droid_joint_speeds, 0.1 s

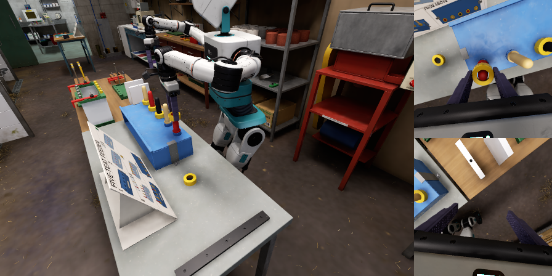R joints 138 75 -121 99 -76 103 53, 400 -440 275, 0 0 -100, -50 -87 0, 128. L joints 103 52 -92 116 -79 94 71, 397 212 207, -1 0 -100, 12 -99 0, 53. Torso joints 356. Base. Camera 483 1038 643, -22 -79 -57, -95 30 -4

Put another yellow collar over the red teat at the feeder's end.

[0.00, 0.00, 0.00, 0.00, 0.00, 0.00, 0.00, 0.00, -0.27, 0.01, -0.13, 0.05, -0.30, -0.24, 0.02, 0.65, 0.000, 0.000, 0.000, 0.00]
